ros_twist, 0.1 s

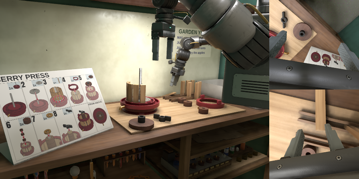R 559 -474 918, 26 4 -97, -7 -100 -6, 44. L 363 134 1132, 0 0 -100, 0 100 0, 110. Base. Camera 14 876 1169, 53 -83 -20, -84 -54 2

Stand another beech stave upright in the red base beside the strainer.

right_twist: {linear: {x: 0.006, y: -0.033, z: -0.081}, angular: {x: -0.14, y: 0.04, z: -0.46}}
right_gripper: {position: 0.044}
left_twist: {linear: {x: 0.000, y: 0.000, z: 0.000}, angular: {x: 0.00, y: 0.00, z: 0.00}}
left_gripper: {position: 0.110}
cmd_vel: {linear: {x: 0.000, y: 0.000}, angular: {z: 0.00}}
